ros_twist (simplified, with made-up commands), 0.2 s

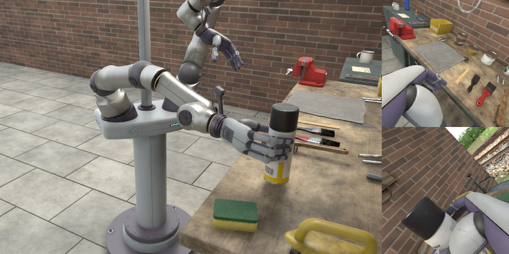R 863 32 137, 46 88 -10, 89 -46 1, 58, tips 16 15 137, 26 90 138, 5 90 137, -15 91 134. L 373 188 214, 72 -13 -68, 5 -97 24, 106, tips 17 12 136, 28 -115 137, 6 -116 138, -18 -116 134. Camera 1382 -500 473, -81 43 -41, 46 89 3

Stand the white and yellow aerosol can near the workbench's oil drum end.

right_twist: {linear: {x: 0.039, y: -0.058, z: 0.132}, angular: {x: 0.00, y: 0.01, z: -0.17}}
right_gripper: {position: 0.043}
right_thumb: {thumb_x: 0.001, thumb_y: 0.007, thumb_z: 0.002}
right_index: {index_x: 0.000, index_y: 0.000, index_z: 0.000}
right_middle: {middle_x: 0.000, middle_y: -0.005, middle_z: 0.002}
right_ring: {ring_x: 0.000, ring_y: 0.000, ring_z: 0.000}
left_twist: {linear: {x: 0.000, y: 0.000, z: 0.000}, angular: {x: 0.00, y: 0.00, z: 0.00}}
left_gripper: {position: 0.106}
left_thumb: {thumb_x: 0.000, thumb_y: 0.000, thumb_z: 0.000}
left_index: {index_x: 0.000, index_y: 0.000, index_z: 0.000}
left_middle: {middle_x: 0.000, middle_y: 0.000, middle_z: 0.000}
left_ring: {ring_x: 0.000, ring_y: 0.000, ring_z: 0.000}
